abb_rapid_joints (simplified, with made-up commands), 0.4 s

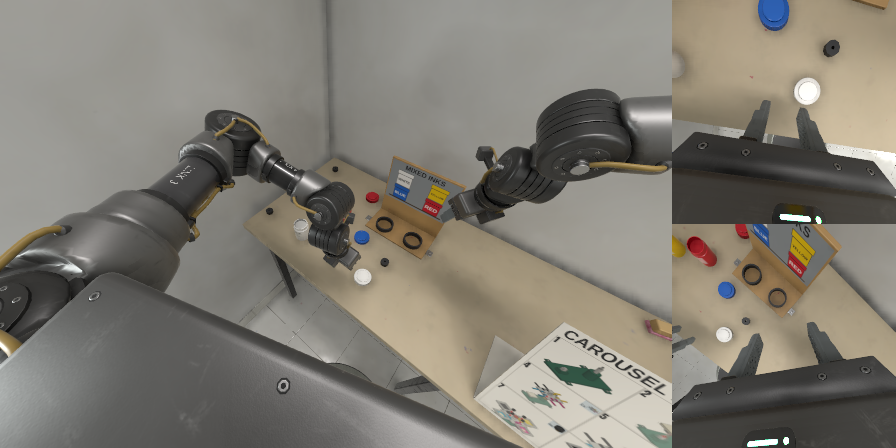R joints 112 23 -111 114 -64 -11 -36, 562 -135 315, 41 10 -91, 55 -82 16, 63. L joints 84 20 -112 120 -67 -35 -15, 449 116 124, 30 -11 -95, -35 -93 -1, 38. Torso joints 889. Base. Head 20 52. Camera 120 24 728, 58 21 -78, 34 -94 0
T_ROB_R: MoveAbsJ [111.9,23.0,-111.5,113.8,-64.2,-10.8,-36.5], v10, fine, tool0;
T_ROB_R: g_MoveTo 62.8;
T_ROB_L: MoveAbsJ [83.8,20.0,-111.5,119.5,-67.4,-34.5,-14.8], v10, fine, tool0;
T_ROB_L: g_MoveTo 37.8;
Set_torso [888.5];
Set_base [0.0,0.0,0.0];
Set_head [20.1,51.7];

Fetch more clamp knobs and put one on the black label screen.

T_ROB_R: MoveAbsJ [100.2,14.8,-113.9,105.2,-59.5,-15.8,-43.5], v300, fine, tool0;
T_ROB_R: g_MoveTo 50.2;
T_ROB_L: MoveAbsJ [84.1,28.1,-112.3,121.3,-66.8,-35.3,-13.0], v200, fine, tool0;
Set_base [-0.1,0.0,0.0];
Set_head [19.9,51.7];
